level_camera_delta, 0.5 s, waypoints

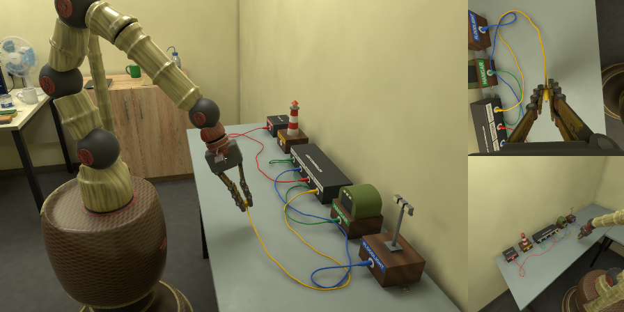R 23 565 805, 38 92 -13, -92 37 -9, 10. Base. Camera 1452, -1 46 89, 100 1 0

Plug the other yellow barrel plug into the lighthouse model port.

R515493668541552495490 B500500500
